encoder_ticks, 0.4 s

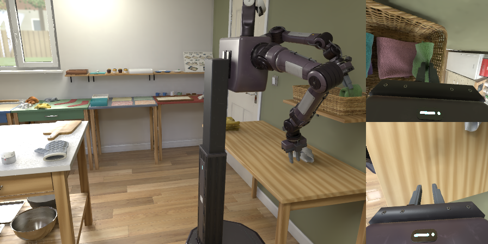R joints 44 78 -112 127 -8 -39 13, 249 -239 120, 26 14 -96, 97 -5 26, 26. L joints 113 0 -107 74 -48 16 -1, 563 -182 472, 25 -46 -85, -1 -88 47, 8. Torso joints 932. Base. Camera -589 -1359 676, 21 94 -27, 98 -22 0
2547,2940,775,3488,1959,1609,2194,26,3330,2047,834,2895,1506,2228,2031,8,932,0,0,2048

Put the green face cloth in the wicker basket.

2547,2941,775,3488,1958,1610,2194,26,3308,2130,830,2974,1541,2195,2018,5,932,0,0,2048
